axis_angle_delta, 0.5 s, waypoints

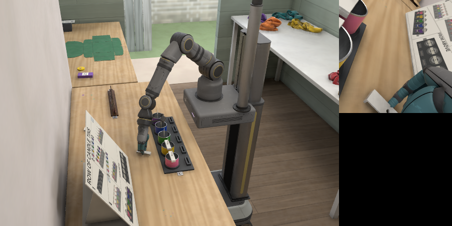R 462 307 15, 0 0 -100, 47 88 0, 6, tips 13 25 104, 13 51 105, 5 37 60. Base. Camera 623 1506 971, -19 -83 -53, -98 22 1

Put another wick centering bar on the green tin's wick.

position: -0.4 -0.4 7.5; rotation: -0.01 -0.04 -1.00 1.0; gripper: 0.0; thumb: 0.1 1.1 -0.3; index: 0.2 -1.1 -0.3; middle: 0.0 0.0 -0.5
